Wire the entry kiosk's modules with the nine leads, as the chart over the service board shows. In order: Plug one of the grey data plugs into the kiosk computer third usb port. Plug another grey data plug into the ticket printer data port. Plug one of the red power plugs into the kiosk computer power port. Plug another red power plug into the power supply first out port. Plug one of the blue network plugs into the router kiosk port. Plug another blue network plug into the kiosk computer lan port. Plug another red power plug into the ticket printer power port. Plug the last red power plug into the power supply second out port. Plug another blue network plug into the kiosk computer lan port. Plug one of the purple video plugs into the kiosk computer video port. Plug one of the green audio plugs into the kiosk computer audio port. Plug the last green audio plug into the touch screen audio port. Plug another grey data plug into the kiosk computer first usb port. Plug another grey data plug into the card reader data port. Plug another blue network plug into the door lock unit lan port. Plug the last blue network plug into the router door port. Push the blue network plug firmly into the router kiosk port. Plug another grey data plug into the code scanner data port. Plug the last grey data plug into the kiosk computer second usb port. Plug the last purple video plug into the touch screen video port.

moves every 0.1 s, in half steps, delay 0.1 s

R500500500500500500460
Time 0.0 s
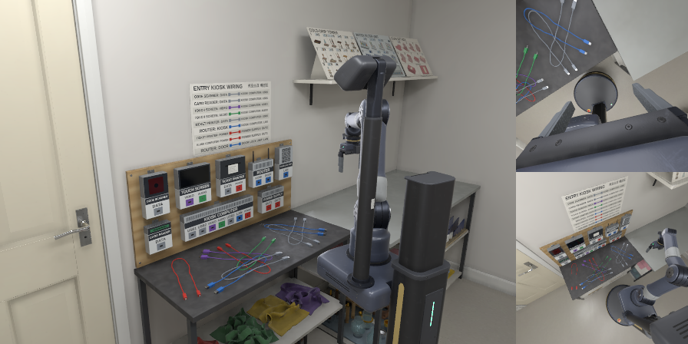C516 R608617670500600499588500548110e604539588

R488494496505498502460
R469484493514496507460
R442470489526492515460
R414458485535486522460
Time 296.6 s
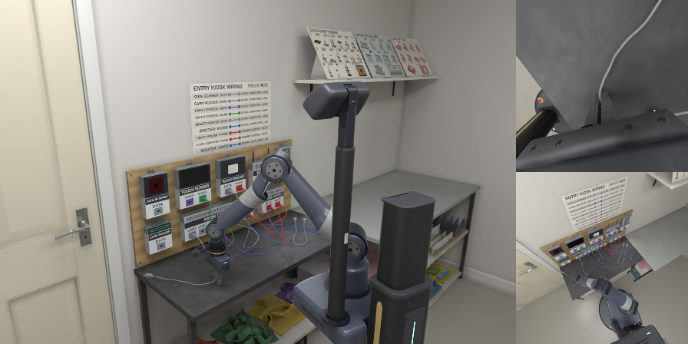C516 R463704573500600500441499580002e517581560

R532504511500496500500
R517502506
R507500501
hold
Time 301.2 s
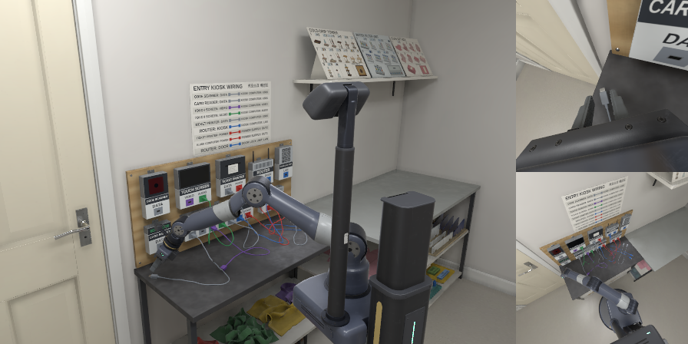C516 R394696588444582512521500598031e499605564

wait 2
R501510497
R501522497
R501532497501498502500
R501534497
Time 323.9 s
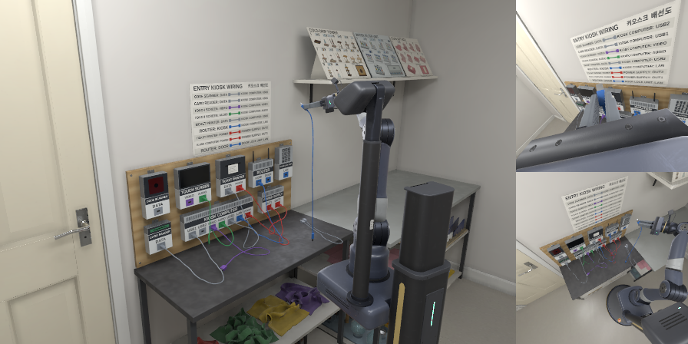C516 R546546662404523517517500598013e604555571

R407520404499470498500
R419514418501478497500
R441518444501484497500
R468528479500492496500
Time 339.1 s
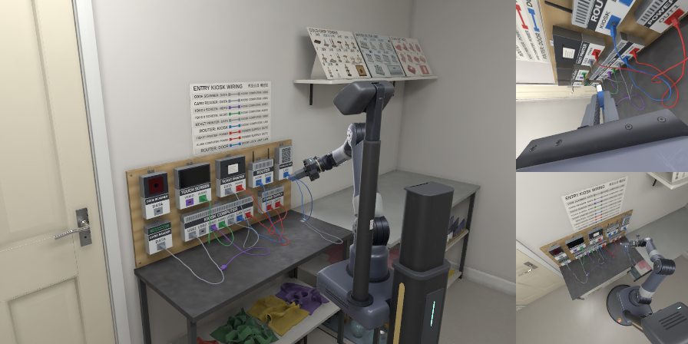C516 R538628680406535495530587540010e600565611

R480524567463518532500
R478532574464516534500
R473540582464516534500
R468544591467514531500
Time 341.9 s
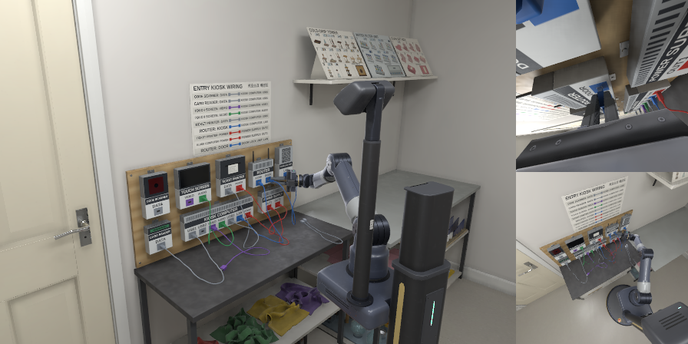C516 R516645723400499504499600500010e588603648

R491500510
R487500512
R486500514
R487500512
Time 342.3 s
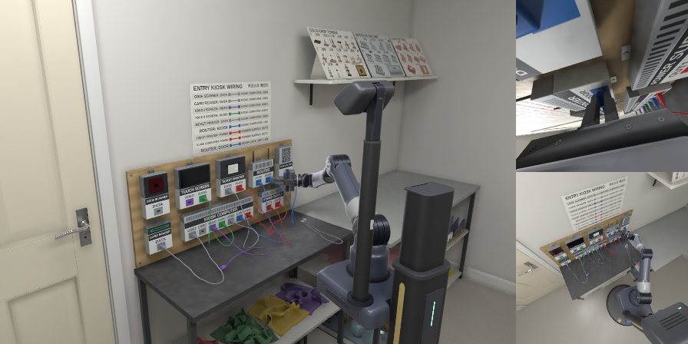C516 R515645724400500503500600500010e588605649

R484500515
R482500518
hold
R496502502500504500500
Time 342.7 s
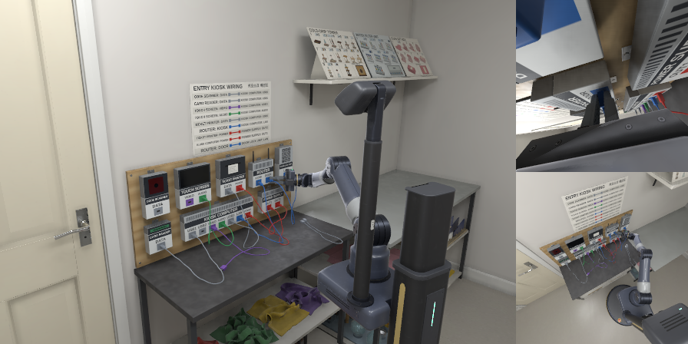C516 R515645724400500501500600500010e588607650

hold
R496500502
hold
hold
hold
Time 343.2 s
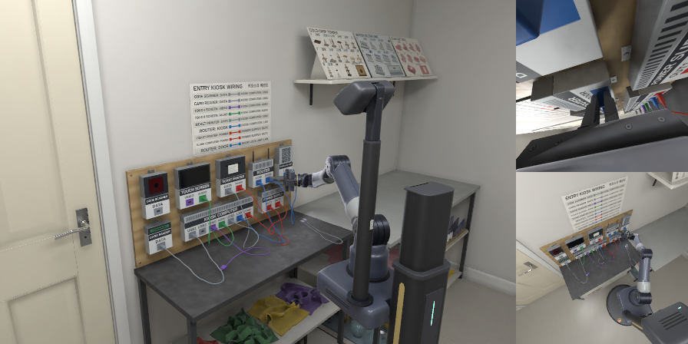C516 R515645724400499502499600500010e588605650

R492500507499506498500
R489500509
R489500511
R490500508
R497500503
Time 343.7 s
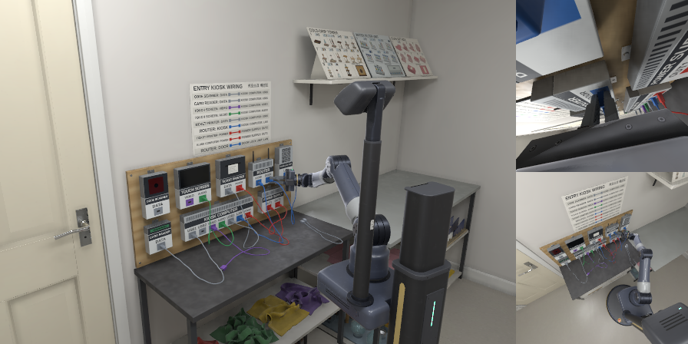C516 R515645724400500502500600500010e588605649

R501500497
R503500497
hold
hold
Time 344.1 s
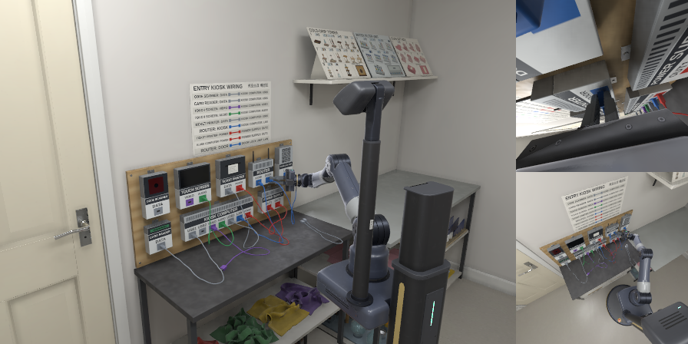C516 R515645724400500504500600500010e588604649

R501500497500500500511
hold
hold
hold
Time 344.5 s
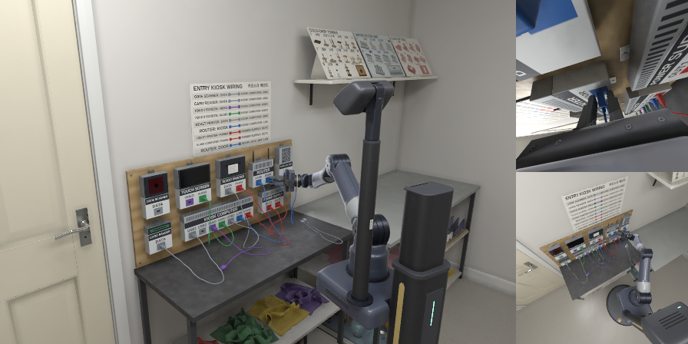C516 R515645724400500504500600500021e588604649

hold
hold
R521498487
R541496475502500499518
R565490458508502493500
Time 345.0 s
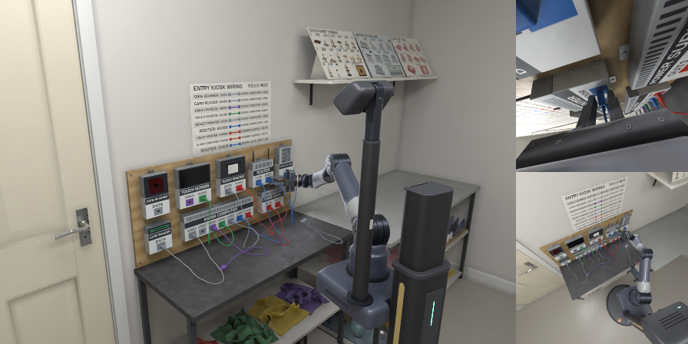C516 R518645722400500504500600500021e590600647

R579488444514500486500
R576478437523498476500
R559474439530498468500
R533474448533496465500
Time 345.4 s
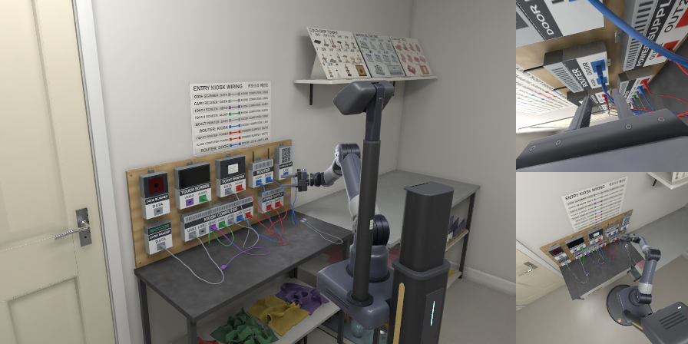C516 R533641710401513505513598513039e598584636

R511478459534494460500
R489482468534494460500
R476484473532494461500
R471486475531494459500
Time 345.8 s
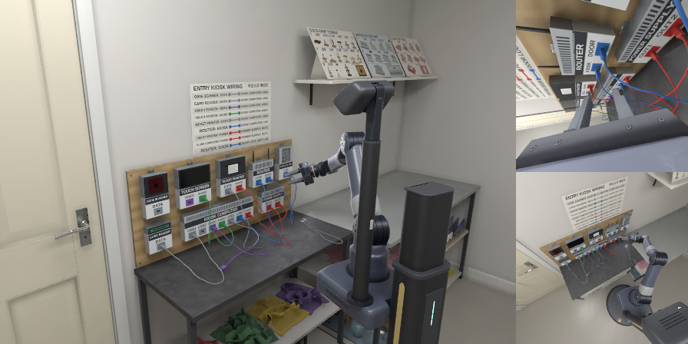C516 R534637702408538508538585537039e596572623

R471486477531494459500
R471486477529494460500
R472486479528494458500
R472484479530496457500
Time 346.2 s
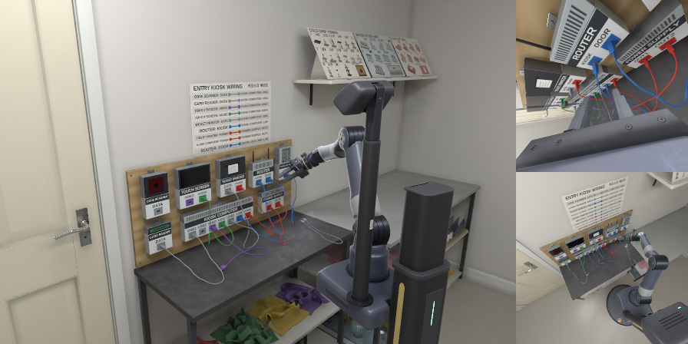C516 R527635697423562515559559555039e592566611

R473486481529496460500
R469490489529498460500
R462498502529498460500
R448512526528498463500
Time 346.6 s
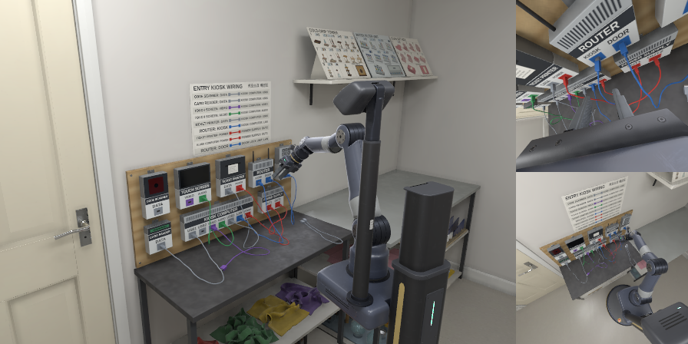C516 R520632695444578529570525567039e587563604

R440530548523500471500
R447532550516502481500
R466524538509502490500
R484510519505500496500
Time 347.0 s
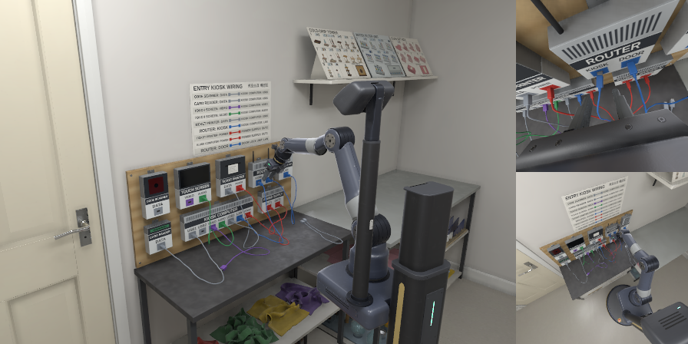C516 R509638704460582541573501569039e576570612

R498502505
hold
hold
hold
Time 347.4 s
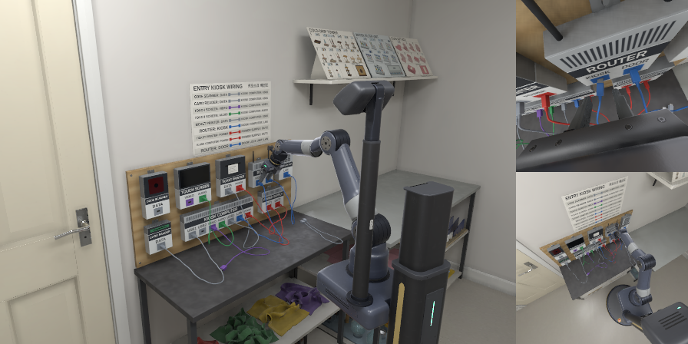C516 R507639706461582542572500569039e576571612

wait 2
R495514509
R487528521501500502500
R485530521
R491520515
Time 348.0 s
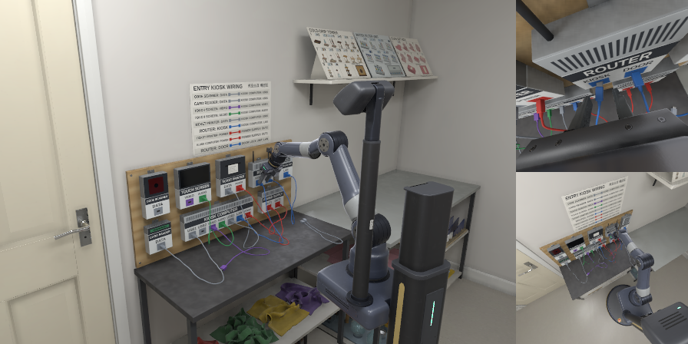C516 R505644709460582542572500569039e573574616

R496508506
hold
hold
R502498499500500500460
hold
